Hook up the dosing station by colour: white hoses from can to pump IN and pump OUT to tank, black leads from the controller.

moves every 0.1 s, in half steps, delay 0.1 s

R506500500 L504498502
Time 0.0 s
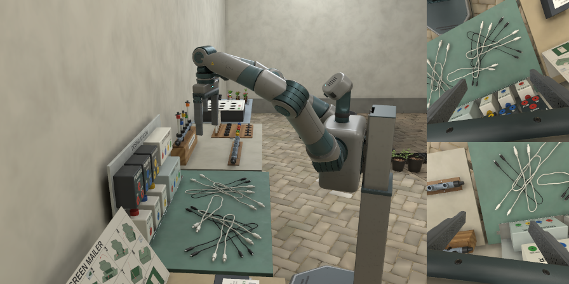C518 R494623766500600500460500408128e573588761 L492607612500600500460500408128e563571575

R506496502 L504494502
R506490502e494498496 L504488502e494492504
R506480502e496484498 L504476500e494480504
R506468500e498470500 L504464500e494466502
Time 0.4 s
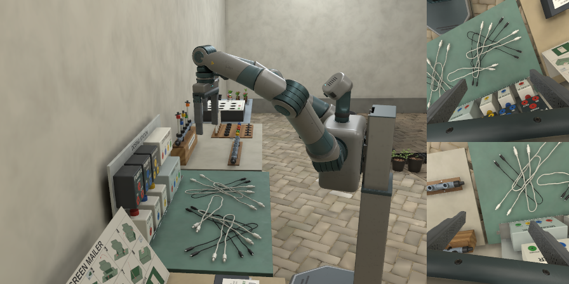C518 R494622766500600500460500408128e573588761 L492606612500600500460500408128e563571575

R508454500e494462498 L504454502e494456502
R506444500e490460492 L504444502e494448504
R506434502e481468483 L504434502e494442508
R506432502e475476475 L504430502e494440510
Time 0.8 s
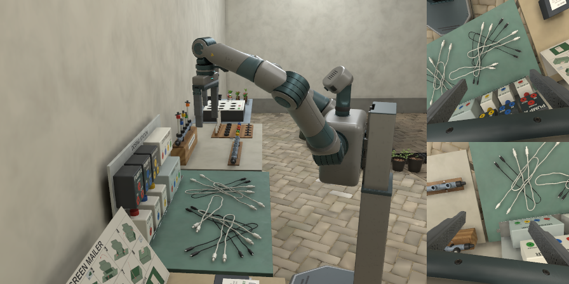C518 R494614766500600500460500408128e573581761 L492598612500600500460500408128e563564575

R506438500e481468481 L502434502e494442508
R506440500e485464484 L502436502e494442508
R508442502e492454494 L504440500e494442506
R508442502e494452494 L504440502e496444504
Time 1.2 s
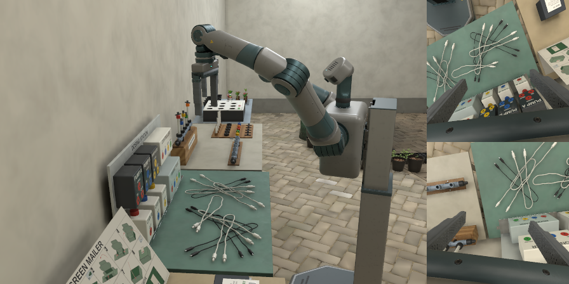C518 R494603766500600500460500408128e571574758 L492587612500600500460500408128e563554576

R508444502e496450498 L504440502e494444504
R508444500e496450496 L504440502e494444504
R508446500e500446502 L504444500e494446504
R508446500e496452498 L504444500e494446504
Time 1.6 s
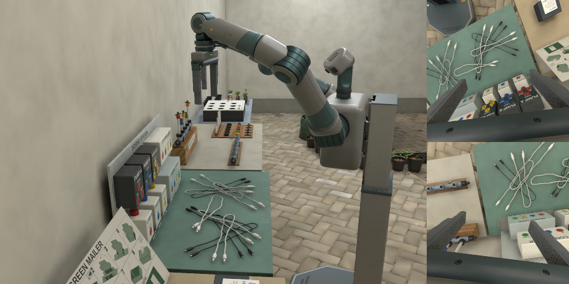C518 R494594766500600500460500408128e570565758 L492578612500600500460500408128e563544576

R508444500e494454496 L504442502e494446504
R508444502e494454496 L504440502e494446504
R508446502e496452498 L504442502e494446504
R508448502e498450500 L504444502e494446504
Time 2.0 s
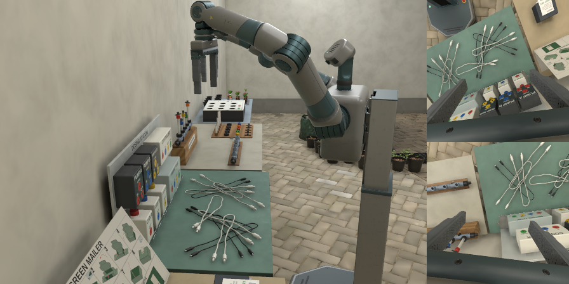C518 R494584766500600500460500408128e570556758 L492568612500600500460500408128e563535576

R508446500e496454496 L504444502e494446504
R508446500e494454496 L504442502e494446504
R508446500e498450500 L504444502e494446504
R508446500e496450500 L504442502e494446504
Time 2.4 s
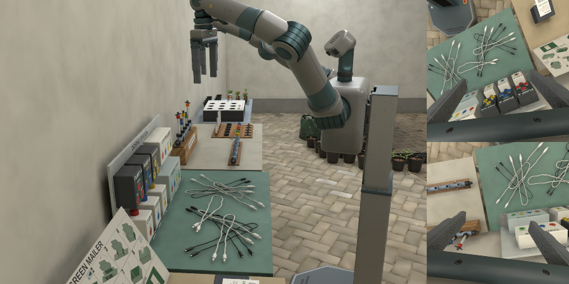C518 R494575766500600500460500408128e571546758 L492559612500600500460500408128e563526576

R508446502e500446502 L504444502e494446504
R508450502e504438508 L504446502e494448502
R508458502e515430520 L504456500e494452498
R510470502e511448516 L504466500e494464498
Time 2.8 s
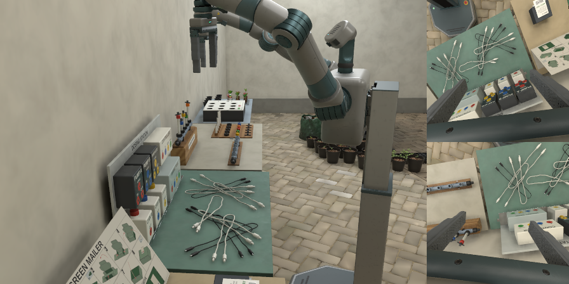C518 R494567766500600500460500408128e571536759 L492550612500600500460500408128e563516576

R508482502e504476506
Re496500498 L504490502
hold
hold
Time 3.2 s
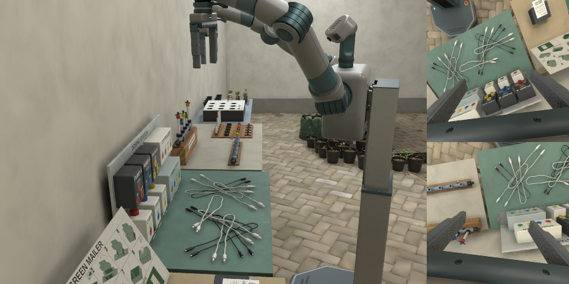C518 R494564766500600500460500408128e573528761 L492547612500600500460500408128e563512575

hold
hold
hold
B504504505
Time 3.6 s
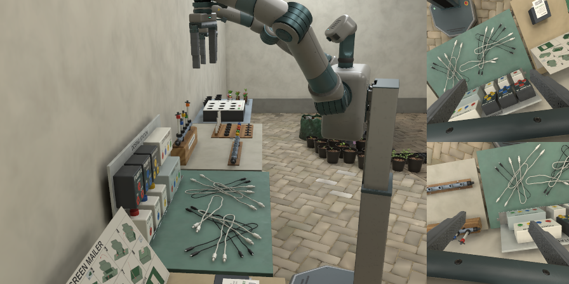C518 R494564766500600500460500408128e573528762 L492547612500600500460500408128e563512575

B512513517
B521524532
B529533545
R490504484 B535540553
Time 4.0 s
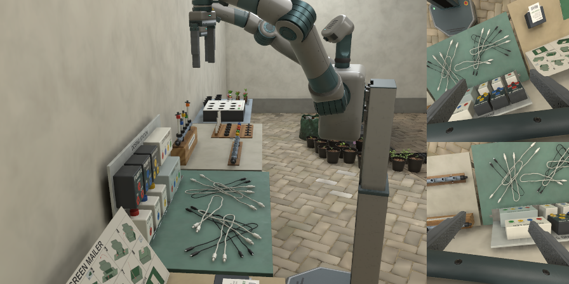C518 R482563753499600499466499406128e563528754 L490546599499600499466499406128e561511568

B537543557
B536542556
B532537550
B526530540
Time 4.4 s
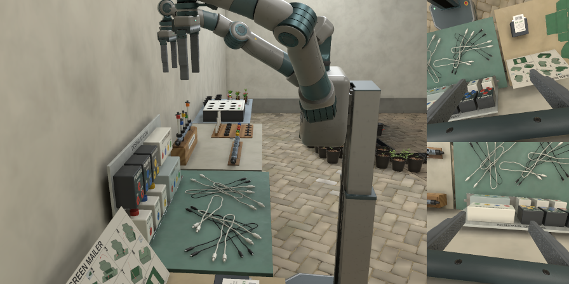C518 R447564708501600501483501401128e530528727 L481549557501600501483501402128e560512543

B517520527
B507508513
hold
hold
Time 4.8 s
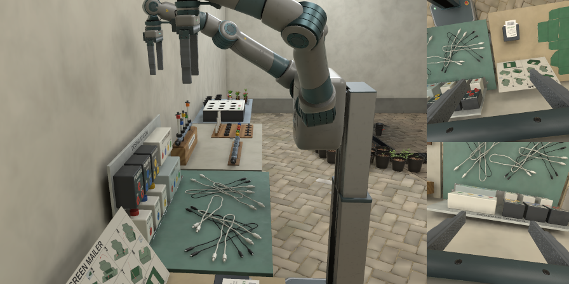C518 R438563690501600501490501401128e516527712 L483548542500600501490501401128e563511530

hold
hold
hold
hold
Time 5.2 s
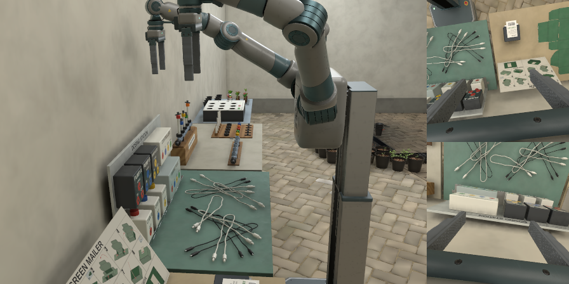C518 R439563692500600500489500401128e516528711 L484547545500600500489500401128e562511530

hold
hold
hold
hold
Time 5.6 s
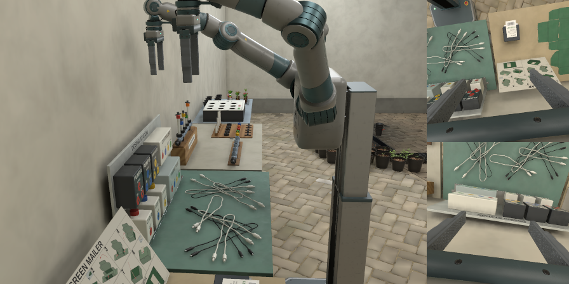C518 R439563691500600500489500401128e516528711 L484547544500600500489500401128e562511530

hold
hold
E499501
E484509
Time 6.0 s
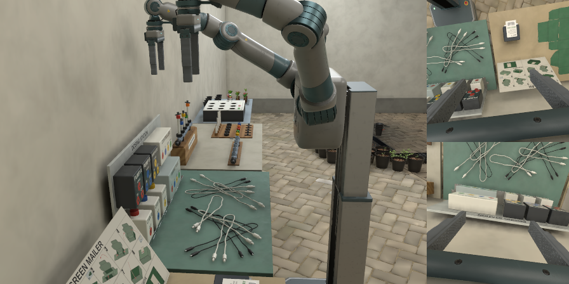C518 R439564691500600500489500401128e516528711 L483547544500600500489500401128e562512530

E457525
E430540
L505496505 E420546
E433538
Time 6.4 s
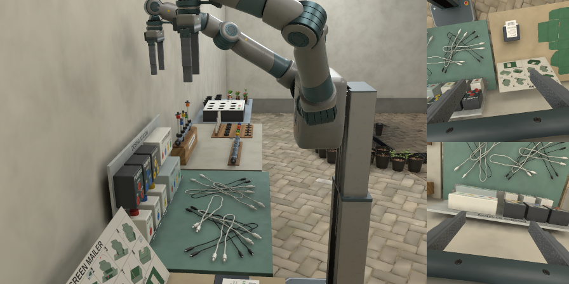C518 R439563692500600500489500401128e516528711 L484547544500600500489500401128e562511530

R506500502
hold
hold
hold
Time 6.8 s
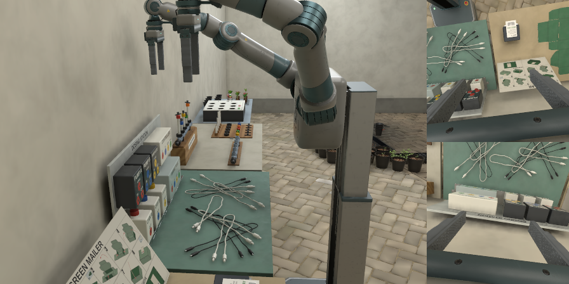C518 R439563692500600500489500401128e516528711 L484547544500600500489500401128e562511530

hold
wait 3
R506502499498502500500
R504508496496504500500
R501514488492506501500
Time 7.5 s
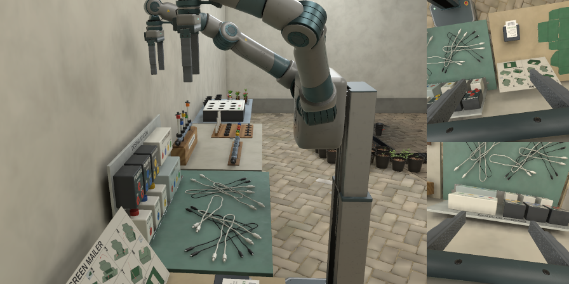C518 R439564691500600500489500401128e516528711 L484547544500600500489500401128e562511530

R498520480486508500500
R495524472482512500500
R492528463478516498500
R493530452474520497500
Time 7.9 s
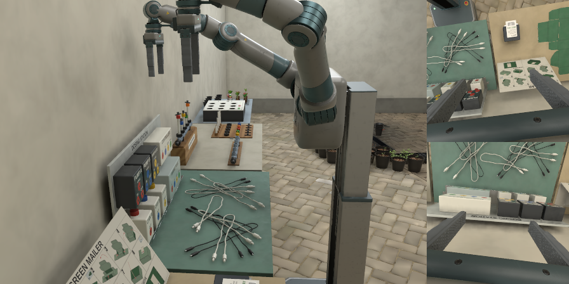C518 R437567687500600492484492402128e515529713 L484547544500600500489500401128e562511530

R492532443467524495500
R493530432463530494500
R494528426459534490500
R495524418454538485500e487524530
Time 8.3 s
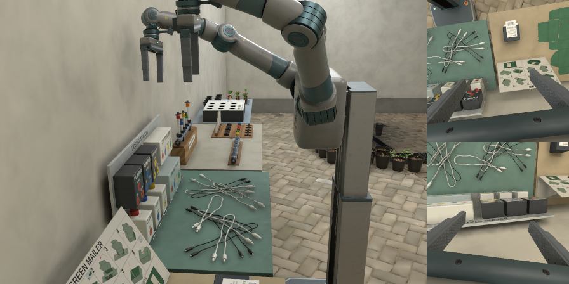C518 R435572677501597474469476408128e514531718 L484547544500600500489500401128e562511530

R499518412449542479500e485524532
R500508407447546472500e485530532
R502496405442550466500e484530540
R504484405439552458500e485532544
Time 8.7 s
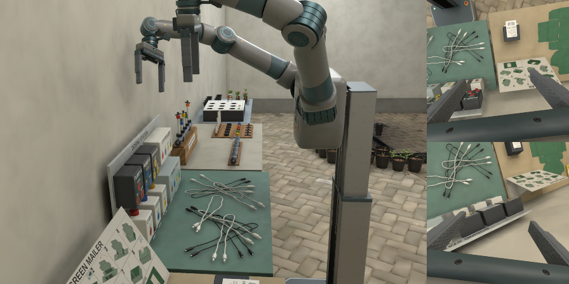C518 R434575662503585448444458429128e512533724 L484547544500600500489500401128e562511530

R506470409438556448500e487534550
R507458413437558440500
R504446421436558430500
R501436434435556422500
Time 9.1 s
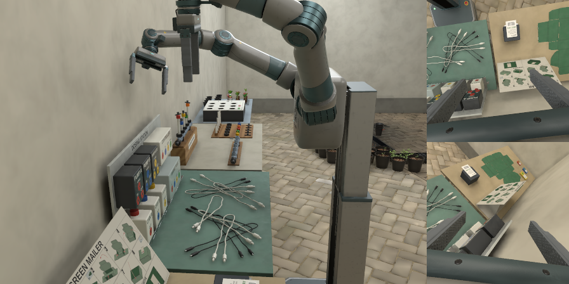C518 R434571646503561421414461467128e511537733 L484547544500600500489500401128e562511530

R498428446434554413500
R494422460433552405500
R487420475435550398500
R481424492434546392500
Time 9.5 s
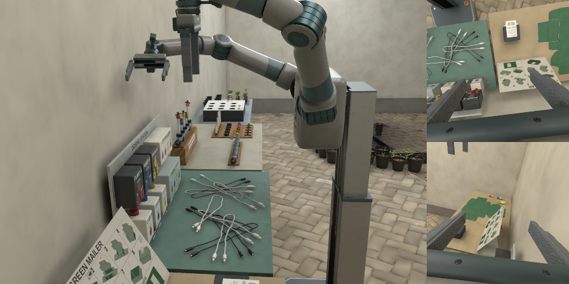C518 R433560637497528404400505505128e510543742 L484547544500600500489500401128e562512530

R477430507435542386500
R472440521435538380500
R465450534434536376500e503550562
R461470546434534372500e505554564
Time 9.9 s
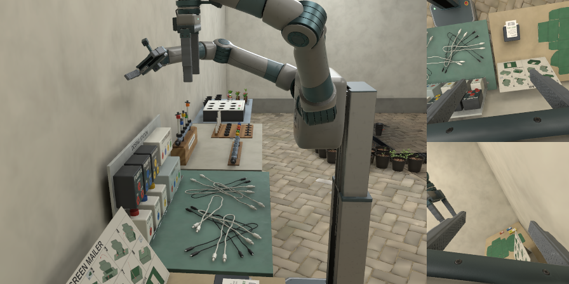C518 R428548637480498402429569513128e511548753 L484547544500600500489500401128e562512530

R460492559436532372500e507556564
R463516564440530376500e511552561
R469538568447528381500e512550557
R479556567454526388500e514546553
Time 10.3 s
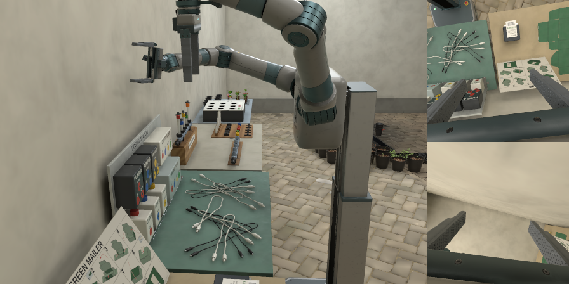C518 R421547646456487411495599488128e513556764 L484547544500600500489500401128e562512530

R491572565458526394500e515542551
R504584560465524401500e517536546
R518592556470522407500
R530598551477520414500
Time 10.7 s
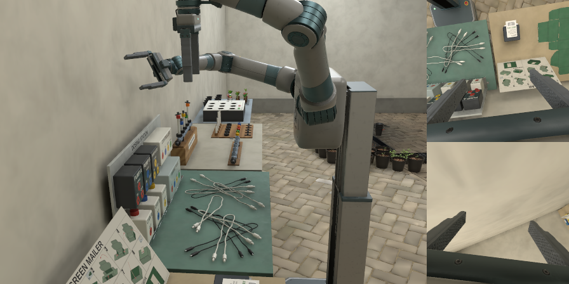C518 R419560657439500421549579463128e516564774 L484547544500600500489500401128e562511530

R541598546481518420500e520526538
R550594539486516425500e520520534
R558590536489514431500e520518532
R564582531491512437500e517520528
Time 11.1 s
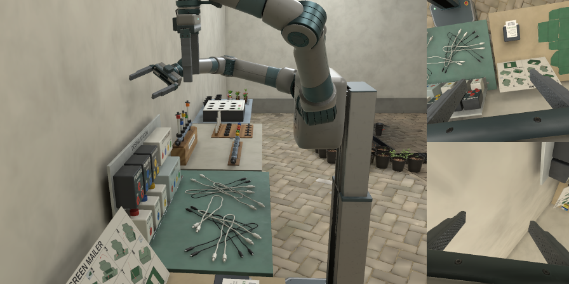C518 R425576664436521427573544449128e519570781 L484547544500600500489500401128e562512530

R565574529494510442500e517518526
R563566525496508448500e514518523
R559558524497506456500e512518519
R552548521498506464500e509512513
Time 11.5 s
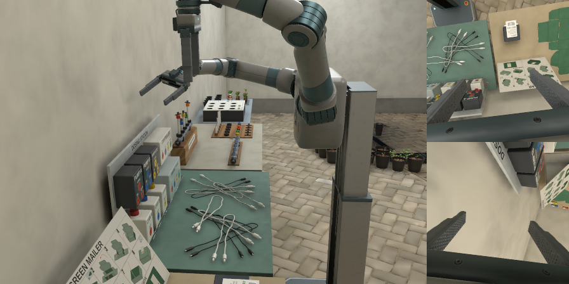C518 R435589669441539429580516442128e522573786 L484547544500600500489500401128e562512530

R546538517499506470500e507514511
R538528512499504476500
R529518509500502484500
R519510506
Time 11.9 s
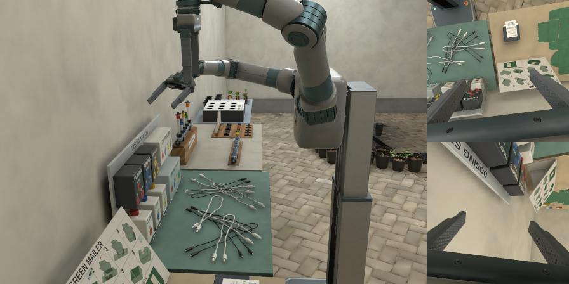C518 R442595671446548431580502440128e524575789 L484547544500600500489500401128e562511530

R511504505502500496500
hold
hold
hold
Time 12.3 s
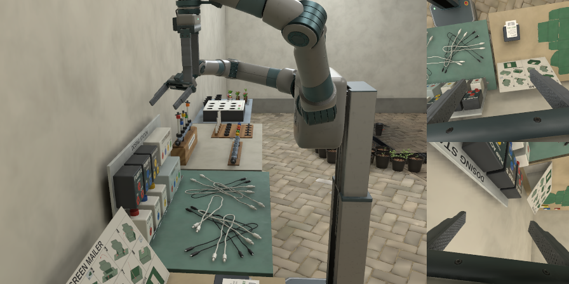C518 R444596672448550431580500440128e525576789 L484547544500600500489500401128e562511530

hold
hold
R504496504
R506496503
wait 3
R511528491504500496460
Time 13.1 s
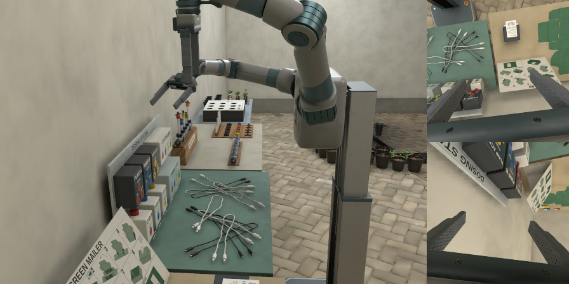C518 R444596672448550431580500440128e525575790 L484547544500600500489500401128e562511530

R520562480509500493460
R531596469515500488460
R536616462519500486460
R540628458520500484460e463524454
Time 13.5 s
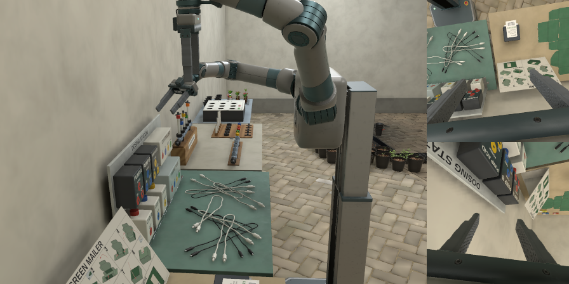C518 R446604669449555433580500440073e523577788 L484547544500600500489500401128e562511530

R540630458522500484478e460524448
R540630458522500484500e460528446
R540630460522500484500e460534442
R542630459522500484500e459538436
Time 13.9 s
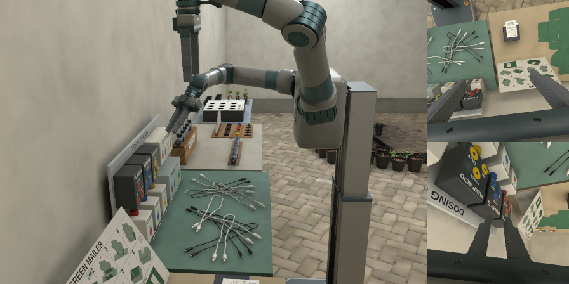C518 R452626662455567441580500440025e517581780 L484547544500600500489500401128e562511530

R542630459522500484500e458536428
R542632459522500484500
R540630460522500484500
R542628459522500484500
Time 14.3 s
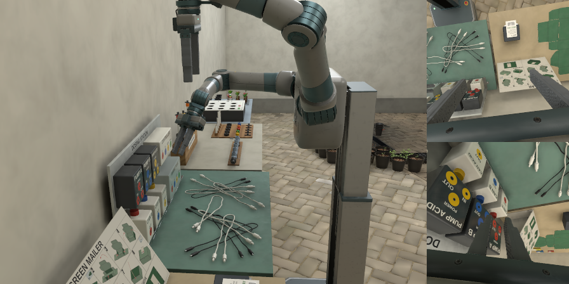C518 R458648655462578450580500440025e510588769 L484547544500600500489500401128e562512530

R542628459522500484500e466548411
R542628459522500484500e470548411
R540626460523500486500e474552404
R542628459523500486500e480560406
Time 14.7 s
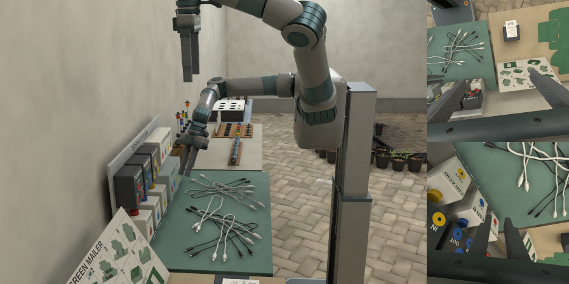C518 R465670647471587461580500440025e505596755 L484547544500600500489500401128e562512530

R542628459522500484500e483558399
R542626459520500484500
R540624461521500486500
R535612468517500488500
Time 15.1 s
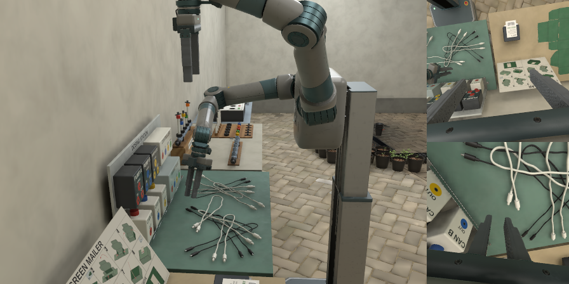C518 R471692640479594472580500440025e501605739 L484547544500600500489500401128e562512530

R526594477513500491500
R517560488
R510530495
hold
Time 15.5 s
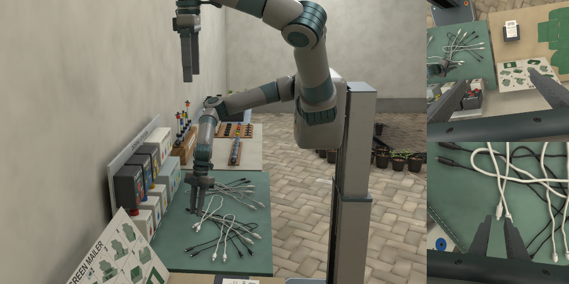C518 R476709635486597480580500440025e502615727 L484547544500600500489500401128e562511530

hold
hold
hold
R502518502504500498496
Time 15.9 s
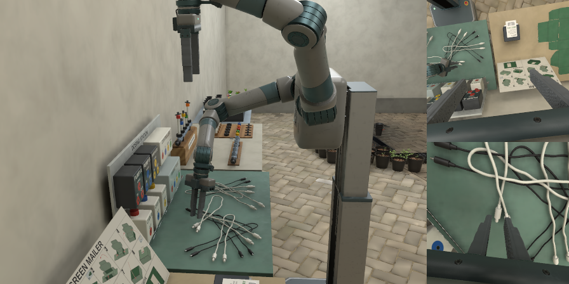C518 R476711635486597481580500440025e502616727 L484547544500600500489500401128e562511530

R502536502510500495500e502512464
R502548502509500493500
R500544502508500495500
R500536502
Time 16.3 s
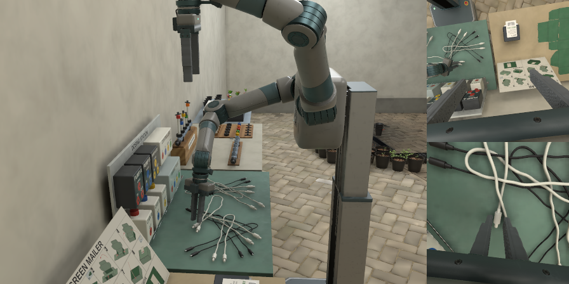C518 R476717635489598485580500440021e503618723 L484547544500600500489500401128e562511530

R502524502
R502514504
R504514504500500500479
hold
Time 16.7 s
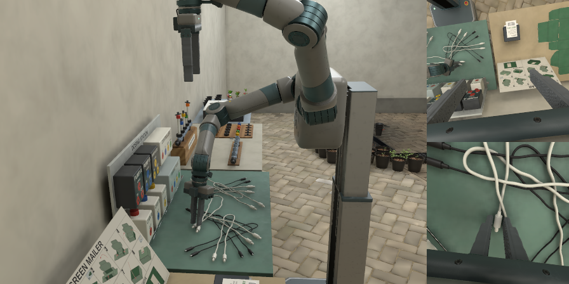C518 R476719635489598485580500440019e503620721 L484547544500600500489500401128e562511530

hold
hold
hold
hold
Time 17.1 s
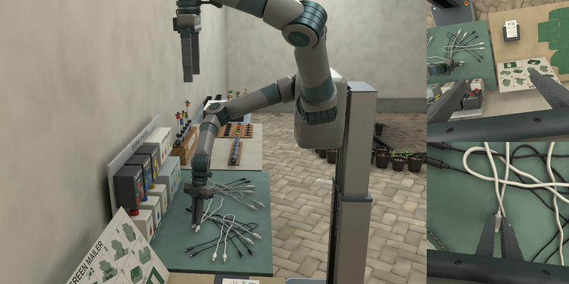C518 R476719635489598485580500440012e503620721 L484547544500600500489500401128e562511530

hold
R502498502
hold
hold
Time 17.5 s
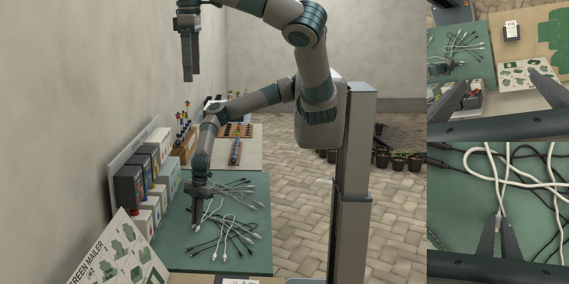C518 R476719635489598485580500440009e503620721 L484547544500600500489500401128e562511530

R500508502
hold
R502498502
hold
hold
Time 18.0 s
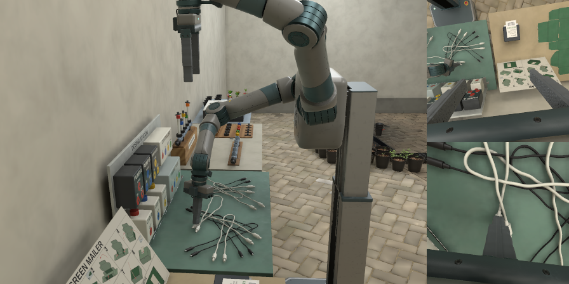C518 R476718635490598486580500440000e503620721 L484547544500600500489500401128e562511530

hold
hold
hold
R502498502
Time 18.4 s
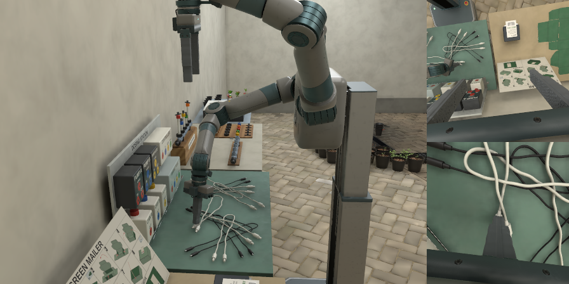C518 R476718635489598486580500440000e503620721 L484547544500600500489500401128e562511530

hold
hold
R502498502500500500526
hold
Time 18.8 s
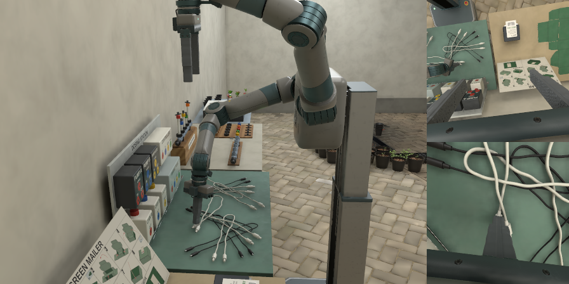C518 R476718635489598486580500440000e503620721 L484547544500600500489500401128e562511530

hold
hold
R502490502
R502480502
